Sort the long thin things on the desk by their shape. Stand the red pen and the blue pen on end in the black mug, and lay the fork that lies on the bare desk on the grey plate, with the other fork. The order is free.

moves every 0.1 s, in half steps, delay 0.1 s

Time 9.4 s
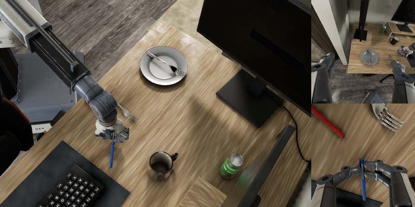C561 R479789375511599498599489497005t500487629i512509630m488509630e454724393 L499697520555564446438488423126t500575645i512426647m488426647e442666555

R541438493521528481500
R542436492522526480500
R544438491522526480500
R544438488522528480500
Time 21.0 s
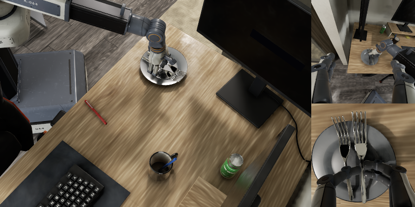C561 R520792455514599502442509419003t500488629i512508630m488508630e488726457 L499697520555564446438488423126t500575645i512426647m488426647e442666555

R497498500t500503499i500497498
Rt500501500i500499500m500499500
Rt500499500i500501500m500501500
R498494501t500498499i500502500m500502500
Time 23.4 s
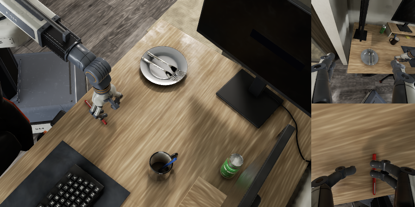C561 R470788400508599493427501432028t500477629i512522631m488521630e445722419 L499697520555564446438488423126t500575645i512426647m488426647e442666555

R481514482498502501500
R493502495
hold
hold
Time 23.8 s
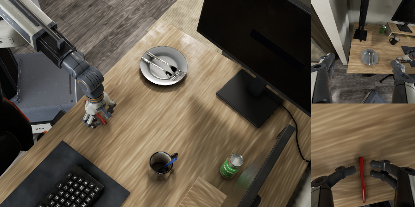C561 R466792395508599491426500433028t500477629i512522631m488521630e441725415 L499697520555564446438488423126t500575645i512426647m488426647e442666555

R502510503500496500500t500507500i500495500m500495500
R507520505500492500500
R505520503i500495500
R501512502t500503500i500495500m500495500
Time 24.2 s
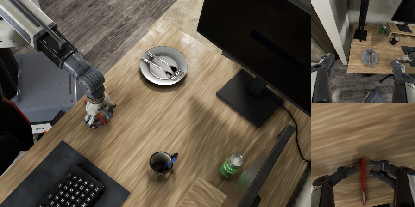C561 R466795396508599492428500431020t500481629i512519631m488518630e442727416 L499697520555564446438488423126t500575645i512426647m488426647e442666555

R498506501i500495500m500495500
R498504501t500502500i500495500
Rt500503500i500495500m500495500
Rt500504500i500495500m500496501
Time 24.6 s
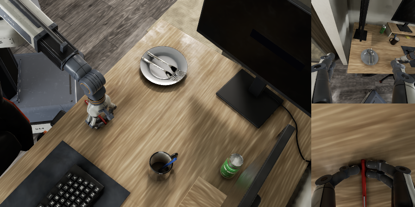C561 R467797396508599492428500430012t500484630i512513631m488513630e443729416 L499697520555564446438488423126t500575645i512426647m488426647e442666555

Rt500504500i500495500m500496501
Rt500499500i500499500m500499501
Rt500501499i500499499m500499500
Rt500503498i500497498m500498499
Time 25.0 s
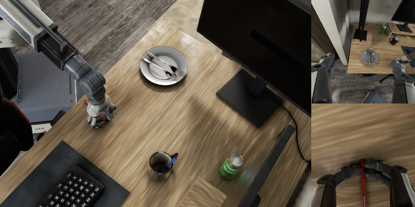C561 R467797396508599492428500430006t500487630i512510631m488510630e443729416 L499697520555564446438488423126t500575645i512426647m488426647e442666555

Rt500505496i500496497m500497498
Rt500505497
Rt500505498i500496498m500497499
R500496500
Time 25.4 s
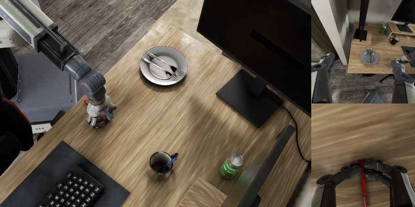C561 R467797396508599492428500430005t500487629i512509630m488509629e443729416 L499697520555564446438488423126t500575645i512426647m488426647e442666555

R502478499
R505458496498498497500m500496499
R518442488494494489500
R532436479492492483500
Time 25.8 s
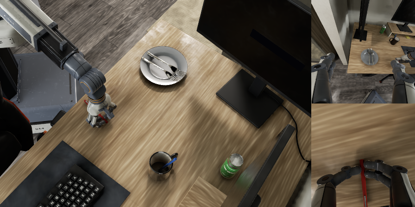C561 R467793395509599491429500430005t500488629i512509630m488510630e443726416 L499697520555564446438488423126t500575645i512426647m488426647e442666555

R548432467488488479500
R560430457484486474500
R568432451483486470500
R570436450484484467500
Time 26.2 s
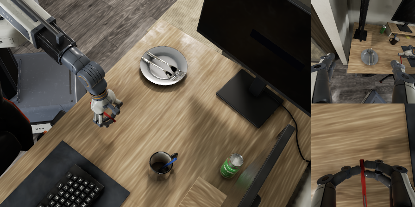C561 R477779388524596484435504424005t500488629i512509630m488509630e443717414 L499697520555564446438488423126t500575645i512426647m488426647e442666555

R567438449482484468500
R564438449482484468500
R564438452482484468500
R561440451484484467500
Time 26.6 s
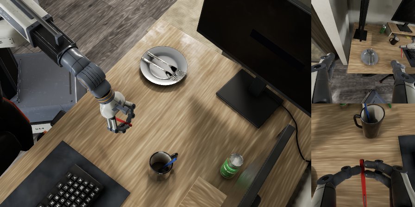C561 R493766377547585478446508416005t500488629i512509630m488509630e445711407 L499697520555564446438488423126t500575645i512426647m488426647e442666555

R558442451484484467500
R557444452482484468500m500496497
R555446454482484468500
R554448452484484467500
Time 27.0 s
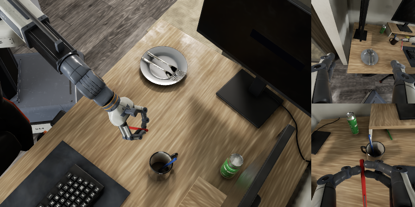C561 R507754367568569476458509410005t500488629i512509630m488509630e447710399 L499697520555564446438488423126t500575645i512426647m488426647e442666555

R551454452484484467500
R551460452482484468500
R548468451482484468500
R547476453484484467500
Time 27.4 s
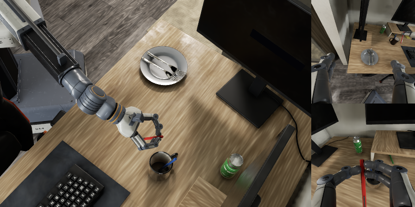C561 R519744356584549478471506404005t500488629i512509630m488509630e450712388 L499697520555564446438488423126t500575645i512426647m488426647e442666555

R542486454485486471500
R536492459486488473500
R528496468487490477500
R521498475491492482500
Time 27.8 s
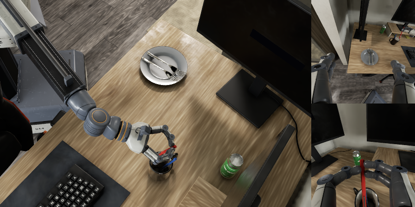C561 R529740346595527483482500402005t500488629i512509630m488509630e454720375 L499697520555564446438488423126t500575645i512426647m488426647e442666555

R513496487494494489500
hold
R497496502
hold
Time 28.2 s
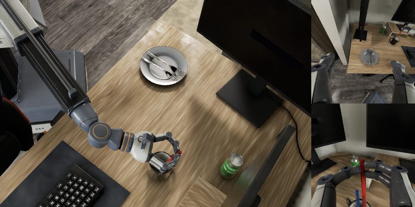C561 R532740343597519486486497401005t500488629i512509630m488509630e456725370 L499697520555564446438488423126t500575645i512426647m488426647e442666555

hold
hold
R500496503
hold
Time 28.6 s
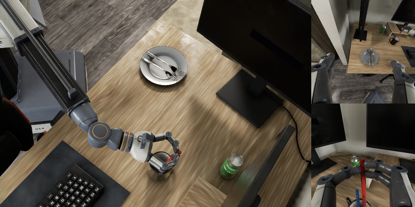C561 R532740343597518486486497401005t500488629i512509630m488509630e456725370 L499697520555564446438488423126t500575645i512426647m488426647e442666555

R500498503
hold
hold
hold
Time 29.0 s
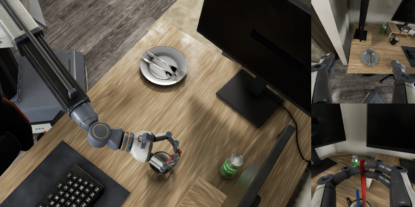C561 R532740343597519486486497401005t500488629i512509630m488509630e456725370 L499697520555564446438488423126t500575645i512426647m488426647e442666555

R493514501
R489536499
R486552498
R487560500
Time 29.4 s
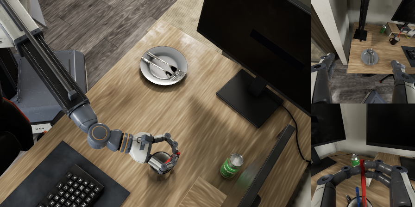C561 R531744343597518486486497401005t500488629i512509630m488509630e455728370 L499697520555564446438488423126t500575645i512426647m488426647e442666555

R487562503497498500500
R487560503
R488552502
R491544502
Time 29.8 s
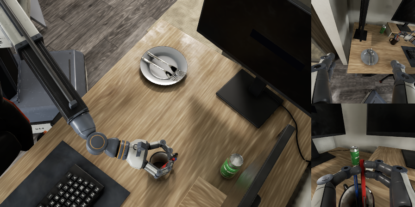C561 R528758343597518487487496401005t500488629i512509630m488509630e453740370 L499697520555564446438488423126t500575645i512426647m488426647e442666555

R493536501
R494524502
R496512501
hold
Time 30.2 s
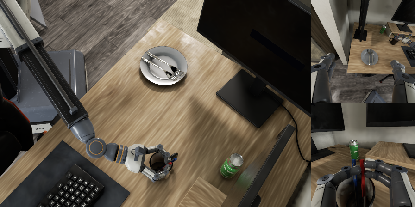C561 R527766343597518487487496401005t500488629i512509630m488509630e452747370 L499697520555564446438488423126t500575645i512426647m488426647e442666555

R498496501
hold
Rt500503499i500497499
R498498501t500501500i500499500m500499500
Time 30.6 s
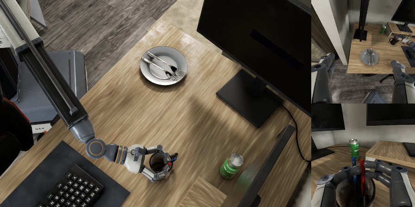C561 R527767343597518487487496401005t500488629i512509630m488509630e452748370 L499697520555564446438488423126t500575645i512426647m488426647e442666555

Rt500499500i500501500m500501500
Rt500498500i500502500m500502500
R498492501t500497499i500503499m500503499
R490478503t500496500i500504500m500504500
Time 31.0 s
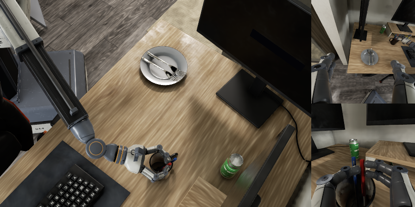C561 R527767343597518487487496401008t500486630i512511631m488510630e452748370 L499697520555564446438488423126t500575645i512426647m488426647e442666555

R483464504501500502500t500489501i500513500m500512501
R479458506500502510500t500482501i500520501m500520502
R482458507501506520500t500482505i500520505m500521506
R483456508502508529500i500514505
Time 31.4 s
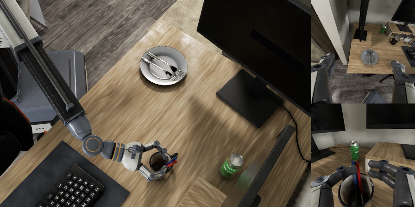C561 R524762343597521486487496401030t500475630i512522631m488522631e450742371 L499697520555564446438488423126t500575645i512426647m488426647e442666555

R483454511503508533500
R484454512503510533500t500498501
R486454514502510534500
R489460519503508533500
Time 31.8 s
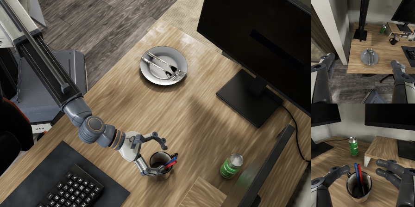C561 R521754345589542481482494402055t500463635i512536636m488536636e450724376 L499697520555564446438488423126t500575645i512426647m488426647e442666555

R492466522502508529500
R490472523502506522500
R490478523501504514500
R491488515501502507500
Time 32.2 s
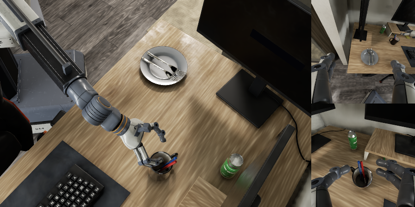C561 R519747349577560477478492403056t500463635i512536636m488536636e454709381 L499697520555564446438488423126t500575645i512426647m488426647e442666555

hold
R498496501
R498496501500500500500
hold
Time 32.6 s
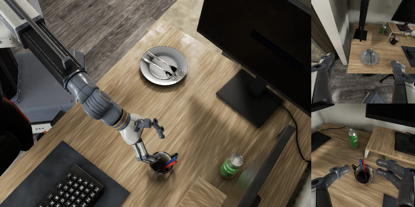C561 R518746351575562477477491403056t500463635i512536636m488536636e454707383 L499697520555564446438488423126t500575645i512426647m488426647e442666555

hold
hold
hold
hold
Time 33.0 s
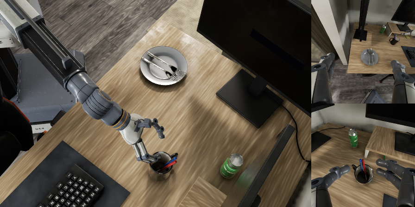C561 R518746351575563477477491403056t500463635i512536636m488536636e454707383 L499697520555564446438488423126t500575645i512426647m488426647e442666555

hold
hold
hold
hold
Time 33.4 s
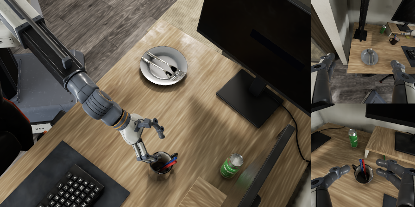C561 R518746351575563477477491403056t500463635i512536636m488536636e454707383 L499697520555564446438488423126t500575645i512426647m488426647e442666555

hold
hold
hold
hold
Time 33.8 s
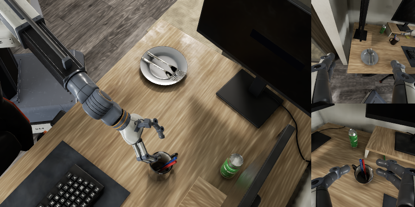C561 R518746351575562477477491403056t500463635i512536636m488536636e454707383 L499697520555564446438488423126t500575645i512426647m488426647e442666555

hold
hold
hold
hold
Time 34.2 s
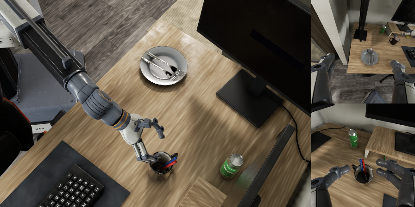C561 R518746351575562477477491403056t500463635i512536636m488536636e454707383 L499697520555564446438488423126t500575645i512426647m488426647e442666555

done
